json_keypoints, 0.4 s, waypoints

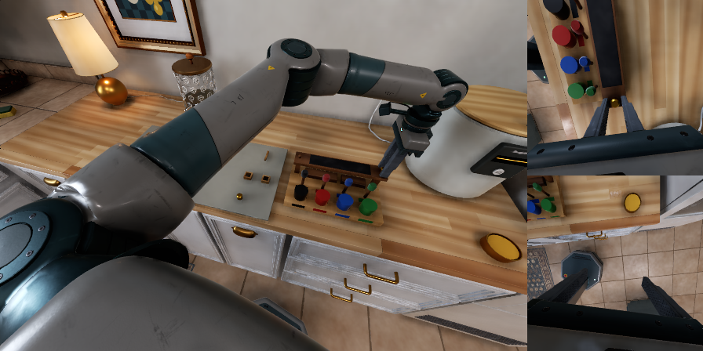R 370 -426 1226, 0 0 -100, 0 -100 0, 128. L 677 -94 1039, 0 0 -100, 97 26 0, 30. Base. Head 30 50. Camera 122 35 1504, 56 32 -77, 50 -87 0
{"right": {"points": [370.1, -426.1, 1345.9, 369.9, -351.8, 1226.0, 369.8, -499.8, 1225.7]}, "left": {"points": [676.7, -93.4, 1158.8, 701.0, -87.4, 1038.8, 652.9, -100.1, 1038.7]}, "base": [0.0, 0.0, 0.000], "head": [0.523, 0.870]}

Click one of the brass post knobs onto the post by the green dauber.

{"right": {"points": [369.9, -425.8, 1346.1, 369.8, -351.6, 1226.1, 369.8, -499.6, 1226.0]}, "left": {"points": [676.1, -93.3, 1169.8, 700.5, -87.5, 1049.9, 652.4, -100.2, 1049.8]}}
